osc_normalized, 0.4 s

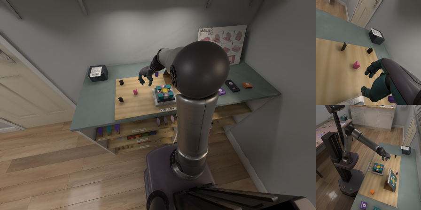R 537 107 932, 0 1 -100, 63 77 1, 31, tips 15 24 124, 24 70 125, 6 70 125, -10 40 66, -22 39 60. Base. Head -12 54. Camera 13 139 1418, 57 -12 -81, -20 -98 0

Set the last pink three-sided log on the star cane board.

[0.066, 0.361, -0.185, -0.006, 0.015, -0.537, 0.34, 0.000, 0.000, 0.000, 0.000, 0.000, 0.000, 0.000, 0.000, 0.000, 0.000, 0.000, 0.000, 0.000, 0.000, 0.000, 0.000, 0.000, 0.000, 0.000, 0.000]
